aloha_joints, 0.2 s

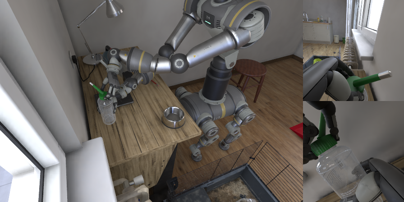R joints 59 -9 -29 42 -163 6 -106, 808 111 825, 41 86 -31, 91 -42 1, 58, tips 13 4 104, 17 74 105, 4 76 105, -10 77 102, -23 75 91. L joints 78 -7 -42 45 -26 -100 145, 807 110 930, 68 21 -70, 27 -96 -3, 32, tips 11 -15 104, 13 -60 104, -2 -59 104, -9 -36 47, -19 -36 42. Torso joints 198. Camera 819 747 1453, -27 -68 -69, -93 37 -1
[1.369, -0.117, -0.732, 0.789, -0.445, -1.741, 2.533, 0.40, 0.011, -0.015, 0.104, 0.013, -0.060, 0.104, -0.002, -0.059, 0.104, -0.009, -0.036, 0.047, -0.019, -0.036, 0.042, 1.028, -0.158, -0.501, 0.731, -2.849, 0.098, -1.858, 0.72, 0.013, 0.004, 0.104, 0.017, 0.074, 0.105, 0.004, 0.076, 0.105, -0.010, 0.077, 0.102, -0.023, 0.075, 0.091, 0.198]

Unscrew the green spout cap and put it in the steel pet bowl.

[1.366, -0.115, -0.729, 0.799, -0.442, -1.744, 2.531, 0.22, 0.015, -0.065, 0.077, 0.017, -0.033, 0.094, 0.005, -0.036, 0.093, -0.009, -0.035, 0.047, -0.018, -0.036, 0.042, 1.033, -0.157, -0.506, 0.726, -2.837, 0.104, -1.850, 0.54, 0.018, 0.059, 0.083, 0.017, 0.045, 0.100, 0.004, 0.060, 0.103, -0.010, 0.067, 0.102, -0.023, 0.070, 0.092, 0.198]
